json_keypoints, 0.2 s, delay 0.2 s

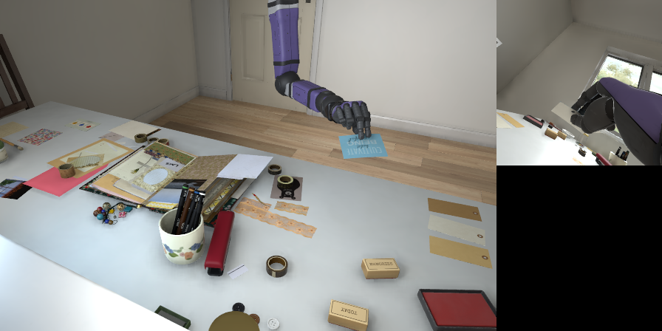R 461 414 128, 78 47 -42, 39 16 91, 0, tips 15 40 123, 24 54 121, 6 53 125, -8 30 71, -17 31 63. Base. Camera 1269 508 511, -76 -39 -52, -45 89 -1
{"arm": {"points": [366.9, 358.3, 178.3, 456.6, 412.6, 119.1, 464.4, 415.8, 137.3], "thumb": [14.8, 39.6, 123.3], "index": [24.4, 53.6, 120.6], "middle": [6.4, 52.9, 124.6], "ring": [-7.8, 29.8, 70.8], "little": [-17.2, 30.9, 63.4]}, "base": [0.0, 0.0, 0.000]}

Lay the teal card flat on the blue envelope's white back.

{"arm": {"points": [406.9, 295.4, 218.5, 502.0, 333.7, 155.4, 511.4, 334.6, 173.3], "thumb": [15.1, 47.8, 120.4], "index": [24.0, 50.0, 119.6], "middle": [5.7, 46.8, 121.7], "ring": [-8.0, 29.8, 69.6], "little": [-16.4, 31.0, 63.8]}}
